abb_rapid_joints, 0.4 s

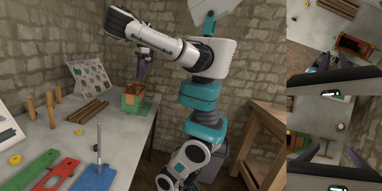R joints 108 39 -111 85 -78 72 19, 564 -211 177, 15 8 -99, 42 -91 -1, 122. L joints 112 44 -93 121 -70 93 126, 360 156 251, 1 0 -100, 76 -65 1, 34. Torso joints 375. Base. Camera -89 823 430, 49 -80 -34, -83 -55 10
T_ROB_R: MoveAbsJ [107.6,38.6,-111.0,85.3,-78.4,72.2,19.2], vmax, fine, tool0;
T_ROB_R: g_MoveTo 121.7;
T_ROB_L: MoveAbsJ [112.0,44.4,-92.7,120.6,-70.5,92.6,126.1], vmax, fine, tool0;
T_ROB_L: g_MoveTo 33.8;
Set_torso [375.5];
Set_base [0.0,0.0,0.0];

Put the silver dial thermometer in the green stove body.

T_ROB_R: MoveAbsJ [98.4,25.2,-109.3,60.8,-80.1,65.9,17.2], vmax, fine, tool0;
T_ROB_L: MoveAbsJ [114.5,62.6,-90.1,127.8,-67.7,100.0,116.9], vmax, fine, tool0;
Set_base [0.1,0.0,0.0];
